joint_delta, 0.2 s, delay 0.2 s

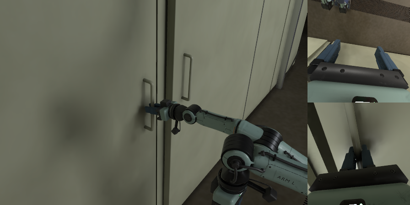R joints -36 56 -56 44 28 9 -4, 719 -89 1068, 97 0 -26, 1 100 1, 20. L joints 32 -25 19 85 -9 104 -19, 165 312 1168, 0 0 -100, 0 100 0, 94. Torso joints 249. Camera -12 852 1873, 50 -67 -55, -80 -60 0

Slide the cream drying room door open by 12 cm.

R499499505501499499497529 L500500501500500500500500
